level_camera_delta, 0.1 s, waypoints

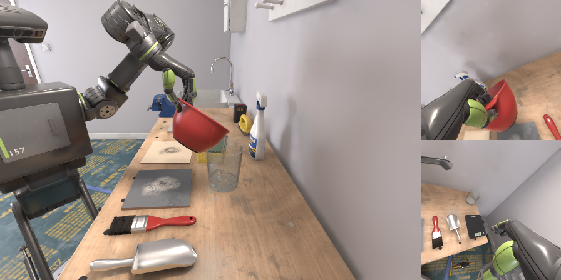R -369 15 331, 0 100 0, 72 0 -69, 96, tips 15 -12 123, 21 106 124, 4 106 125, -13 107 122, -28 104 102. L -73 147 521, 5 100 -2, -94 4 -34, 1, tips 16 -39 124, 19 -58 126, 5 -51 124, -12 -52 121, -26 -61 109. Camera 441, 0 42 91, 100 0 0

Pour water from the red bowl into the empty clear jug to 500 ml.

R500500499500500500500 L504496502498500504499t501472487i500519492m499502500r501504498l499499500
